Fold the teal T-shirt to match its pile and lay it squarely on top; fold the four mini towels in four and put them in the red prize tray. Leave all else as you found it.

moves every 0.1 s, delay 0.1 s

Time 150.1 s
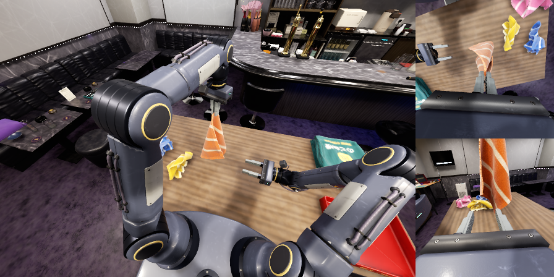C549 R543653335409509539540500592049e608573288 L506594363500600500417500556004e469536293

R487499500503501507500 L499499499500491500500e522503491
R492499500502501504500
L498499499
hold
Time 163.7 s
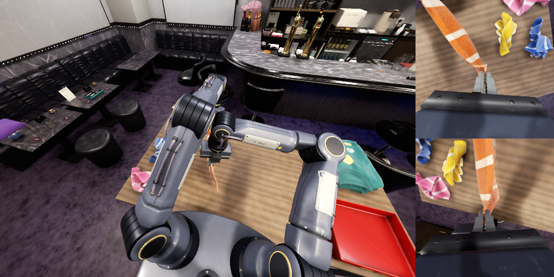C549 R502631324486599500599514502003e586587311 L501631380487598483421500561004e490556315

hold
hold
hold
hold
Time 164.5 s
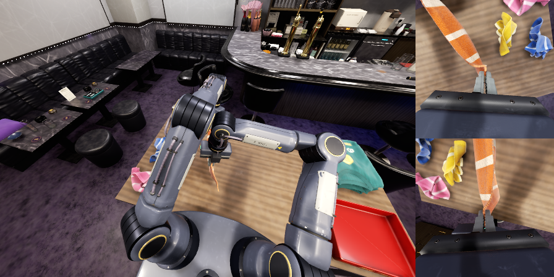C549 R502631324486599500599514502003e586587311 L501631380487598483421500561004e490556315

R508515499 L509515498500501500500
R511519499 L513519499
R514519499500501499500 L516519499500501500500
R516518499 L517518499500502500500
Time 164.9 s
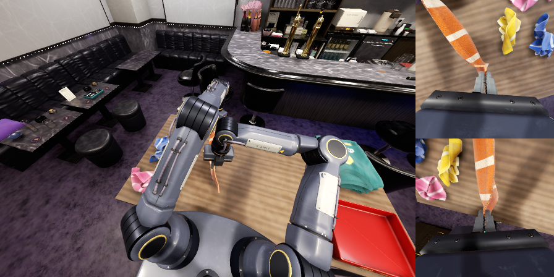C549 R506638324486599500599514502003e589589311 L505638380487598483421501562004e492559316

R518515499500502499500e516512495 L519515499
R519512500499502499500 L522512499500502499500
R520510500 L524509500500502498500
R521508500500501498500 L524507500500502498500
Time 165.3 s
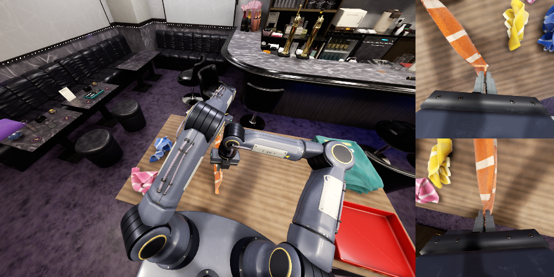C549 R513644325487599499599513500003e596594309 L513644380487598482423501564004e497564318

R522506499500502498500 L524506499500502498500
R522506499500502498500 L524506499500503498500
R521506500500502498500 L524507499500503498500
R521507500 L524508500500502498500
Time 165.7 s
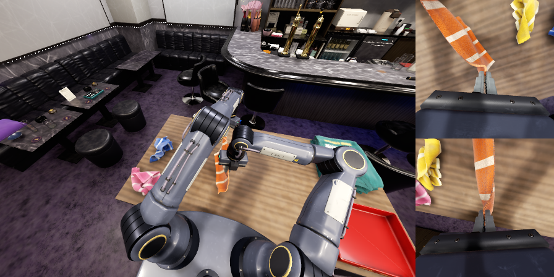C549 R522647325489599500599511498003e603595304 L523647380489598483425503566004e500569319

R521509500500502497500e513507491 L524509500500502497500
R520511500500502497500 L522510500500502497500
R519512499500501497500 L521512499500502497500
R519512500500501497500 L521512499500502497500
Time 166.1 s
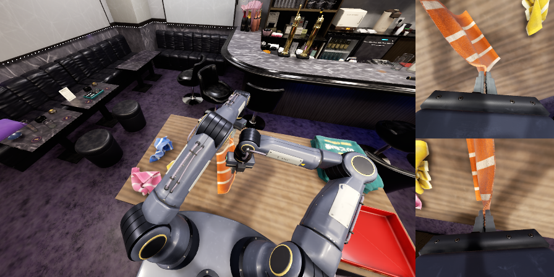C549 R531651325492600500600508496003e608597300 L533651380491598483427505568004e503575321

R519513500500502496500 L521513499500503496500
R519514500500502496500 L521514500500503496500
R518515499500501496500 L520515500500502496500
R518516499500501496500 L520516499500501496500
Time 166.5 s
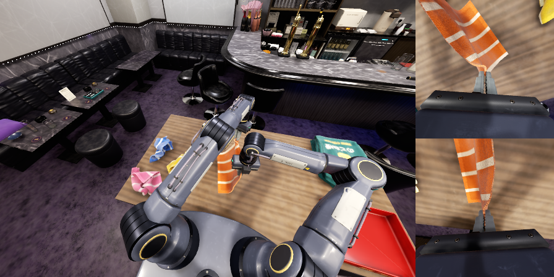C549 R539657326496600500600504494003e612598296 L542657380495598483430509570004e506582323

R518517500500500495500 L519516499500501495500
R519517500500500495500e508509494 L519517499500501495500
R517517500500500495500 L517517500500501495500
R517518499500501495500 L516518500500501495500
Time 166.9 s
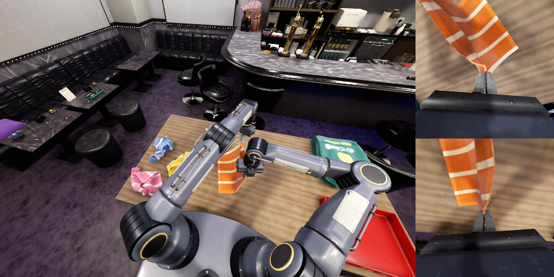C549 R547664326502600500600498494003e616600294 L551664380501598483431513571004e508590325

R513515499500500496500 L512515500501501495500
R509511499 L508511499
R504505500501500498500 L504505498
hold
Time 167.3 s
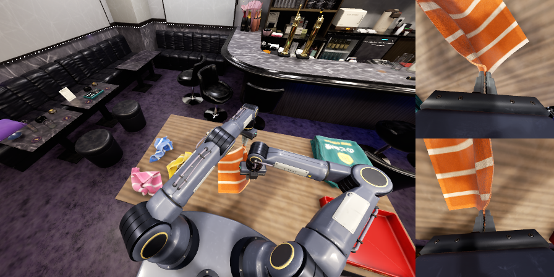C549 R552670326506600500600494494003e617603292 L555670381505598483432516572004e509596326

hold
R499499499
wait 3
L498498499
hold
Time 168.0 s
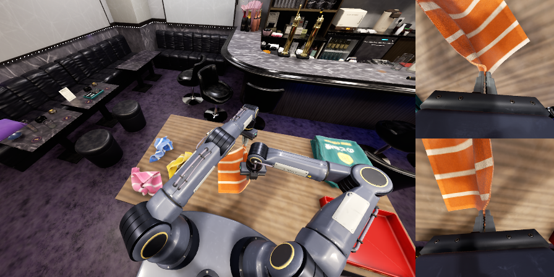C549 R552670326507600500600493494003e617603292 L556670381505598483432516572004e509597326

hold
hold
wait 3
R496500499500500498500 L495501499498499498500
R493501499500500496500 L491502499497497496500
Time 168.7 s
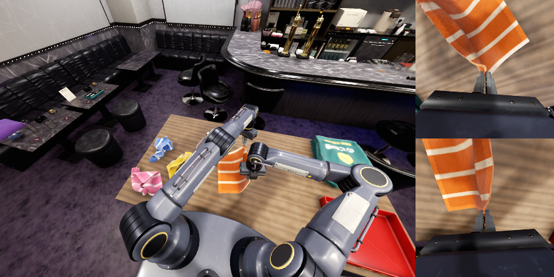C549 R552670326508600500600493494003e617603292 L556670381506598483432516572004e509597326

R488502498499499493500 L487503499496495494500
R485504498499499492500 L485503499495493493500
R484505498500499491500 L483505499494493492500
R485506498500500490500e474503524 L482506499494493492500
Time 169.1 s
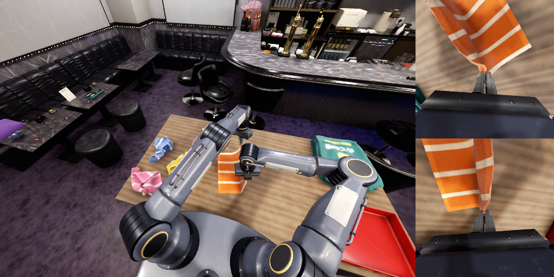C549 R547672325516599500599484495003e611601298 L551672381515596478429526565004e505592328

R485506498500500490500 L483506499495492492500
R484508497499499491500 L483507499495492492500
R484508497499499491500 L483508499495492493500
R484509498500499491500 L483510499496493493500
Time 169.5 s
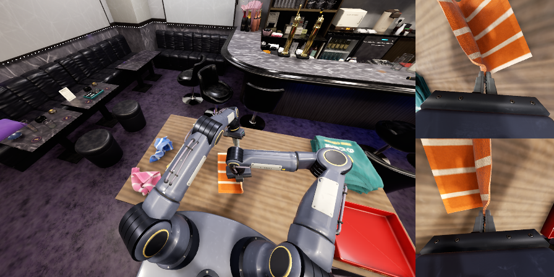C549 R542675325529596499596471496003e600602307 L544675381528592473426538555004e498587331

R485510498500499491500 L483511499497493493500
R485511497500500492500e467501516 L484510499497493493500
R485512497500500492500e467494514 L484511499497492494500
R486512498500499492500 L485512500497492494500
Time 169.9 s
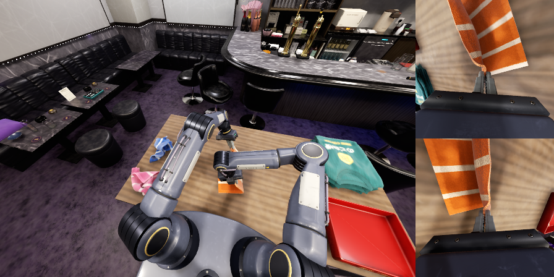C549 R536679324540591499591460496003e588603315 L538680380539588472425548546004e491586335

R487512498499499492500 L485512499497493494500
R487513498499500492500 L485513499496494494500
R487513498500500493500e467505509 L486513499496494495500
R487514498500499493500e467498507 L487514499496494495500
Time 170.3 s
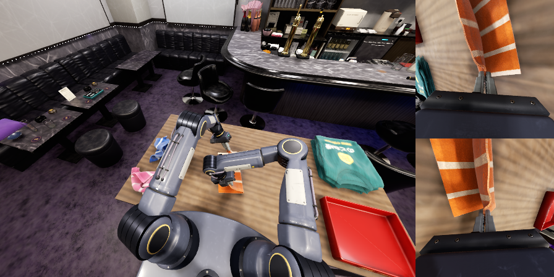C549 R530685324550586498586450497003e575604320 L532685381548583472425556536004e484586338

R488513498500499493500e466502506 L487514499497494494500
R488515497500499493500 L487515499496494494500
R489515498500500493500 L488514500496495495500
R489516498500500494500 L488516500497495495500
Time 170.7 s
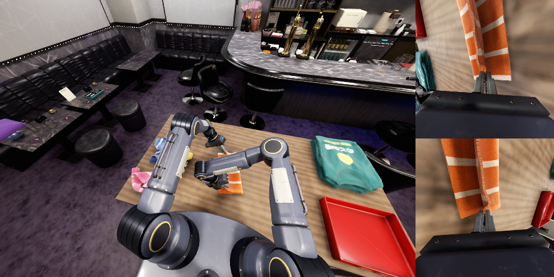C549 R525691323559581499581441498003e561606322 L527692381557578473427563527004e478591342

R490515498500500494500e473509501 L490516499497495495500
R491516497500499494500e471505500 L490516498497495496500
R493513498500499495500e475503499 L492512499497497497500
R495509498500500497500 L495509500498498497500
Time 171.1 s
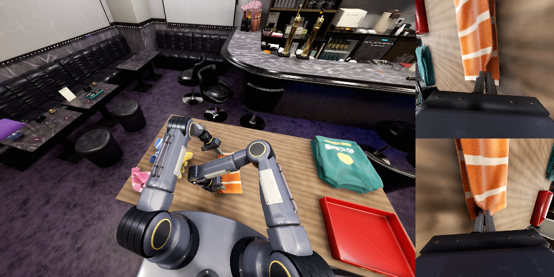C549 R522698323566575499575434499003e550611323 L522699381563573473429568519004e472598344

R498505498 L498505499
hold
R500500499
L500499499
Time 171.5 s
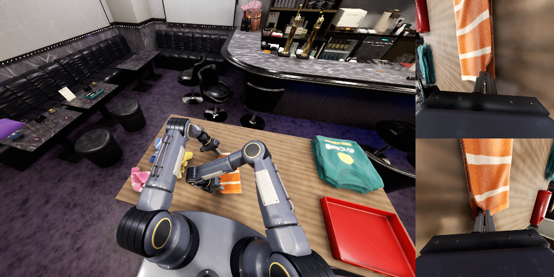C549 R521699322567574499574433499003e546611323 L521700381565571473431570518004e470600345

hold
hold
R501499499 L501499499
R502499499 L502499499
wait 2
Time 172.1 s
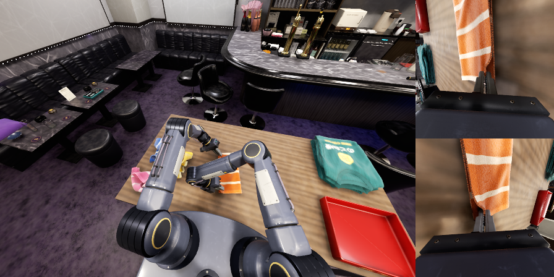C549 R521699323567575499575433499003e546611323 L522700381565571473431570518004e470600345

hold
R500498499499500500512 L500498499500500500510
R500497499499500500521 L500497499500500500520
R500496499 L501496499
R501496498 L501496499
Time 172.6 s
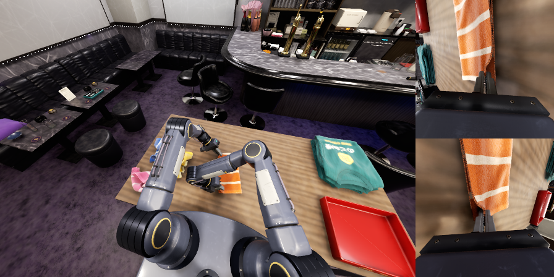C549 R521698323566575499575434499005e546611323 L522699381564571473431570518012e471599345

hold
R500499499 L499498499
R495500499 L495499501
R490499499 L491499503
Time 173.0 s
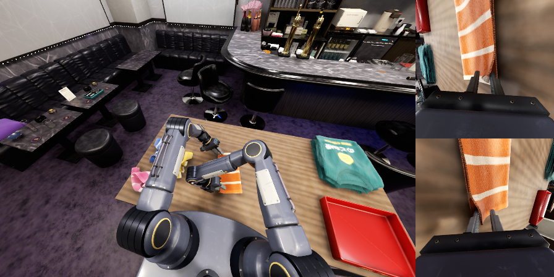C549 R521698323567575498575433499024e546610323 L521698381565571473431570518024e470599345

R487498499 L488498504
R485496500 L486496505
R485493500 L485493505
R484489499e483491497 L485489505
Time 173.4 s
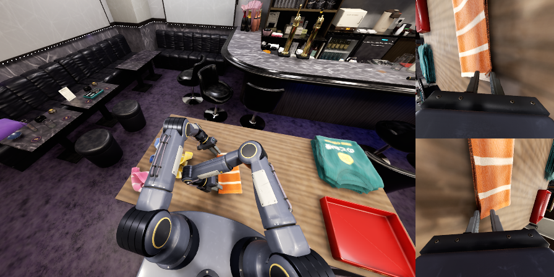C549 R514697323567574498574433500024e541611322 L516697383565571473431570518024e467599346

R486484499e483482496 L488484504
R489481500501500500500 L491481503
R495487499 L495487501
R499494499 L498494500
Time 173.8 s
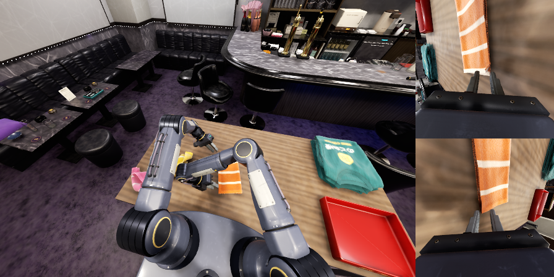C549 R510691323567574499574433499024e536605321 L512692385565571473431570518024e465596345

hold
hold
R502497500502502502503 L497494499502501502500
R505493501503505504507 L492488500505503503504
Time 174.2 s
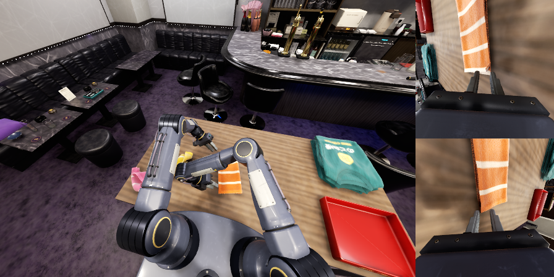C549 R510690323567574499574433499024e536605321 L511691385565571473431570518024e465595345

R508488502506509506500 L486481502510506505500
R510485503507512507510 L481477502512509507507
R510485504508512508500 L479475502513510508500e505469488
R511485506508513509504 L478475501513509508503
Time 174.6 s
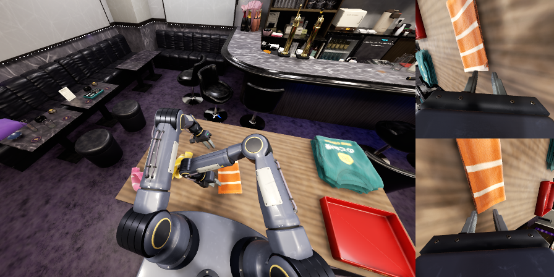C549 R512686324560580497579441484036e543600321 L505684386556579477428561533031e465585342

R510487506508513509500 L479477500513509507500
R510488506508513509505 L479479501513509508503
R509490507508512508500 L480480501513510508500
R509492507508512508505 L480482500512509508503
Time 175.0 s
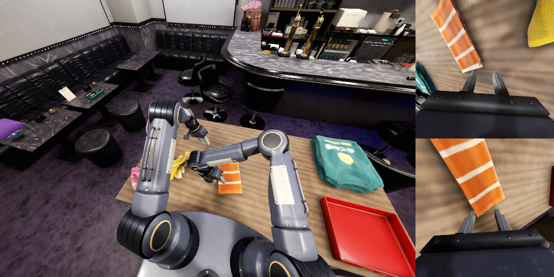C549 R516681327548587497581454463045e555593320 L496675387545588487428545553037e465572336

R508495508508512508500 L480485500512509507500
R509496508508513508500 L479487500512510507500
R509498508506514508500 L480488498509512507500
R508500508504515507500 L481489496505513506500
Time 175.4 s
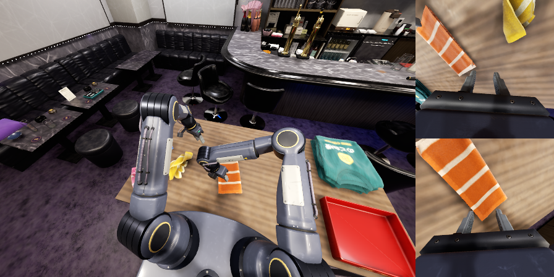C549 R520679331538593499577468444050e565589319 L487669388535594497433527569040e464563330

R508500509503516506500 L481490496504513505500
R508500509503516505503 L481491495503514505500
R508500509504516506500 L481491494503514505500
R508501510504516506504 L481491493502514506500
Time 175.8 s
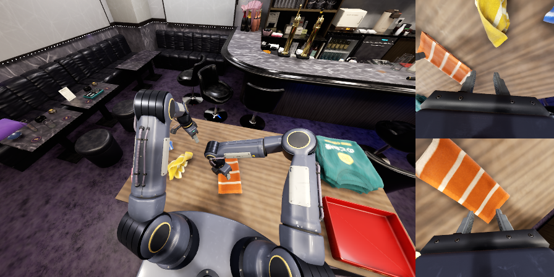C549 R523679335529596496564477427050e572589317 L479665386526596496446518582040e463559327

R508501510503516506500e517506497 L481492493502514506500
R508502511503516506500 L481492493503514505500
R508503511503516506500 L481493492503514505500
R508503512504516505503 L480493491503515506500
